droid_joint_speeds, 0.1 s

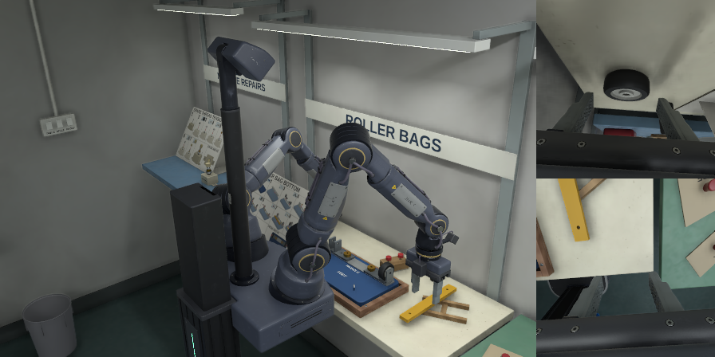R joints 28 6 -10 120 -21 44 -24, 293 -419 182, 0 0 -100, 0 -100 0, 58. L joints 9 66 -1 73 -79 64 -46, 568 406 37, 0 71 -71, -100 0 0, 81. Torso joints 589. Base. Camera -690 -1156 1030, 51 77 -38, 82 -57 -6

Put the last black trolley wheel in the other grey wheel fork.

[0.00, 0.00, 0.00, 0.00, 0.00, 0.00, 0.00, 0.48, 0.01, 0.09, -0.02, -0.05, -0.02, -0.04, 0.04, 0.27, 0.000, 0.000, 0.000, 0.00]
